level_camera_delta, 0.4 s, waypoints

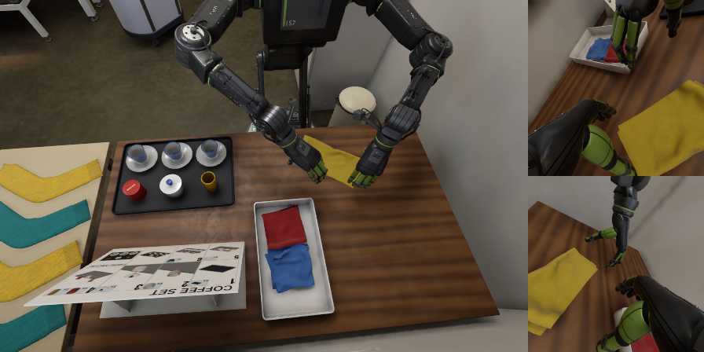R 140 684 371, 7 100 -3, 89 -8 -45, 92, tips 15 -6 125, 21 100 126, 4 101 125, -12 101 122, -28 98 106. L 326 713 389, 10 95 28, 44 -30 85, 96, tips 15 9 124, 21 -102 125, 4 -103 125, -13 -103 122, -28 -102 104. Base. Camera 802, 1 90 44, 100 -1 0

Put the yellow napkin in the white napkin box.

R500500500500501500491t500505501i500496500m500496500r500495500l500498500 L500497526497472498491t500493502i500504501m500503500r500504500l500503501 B500500500
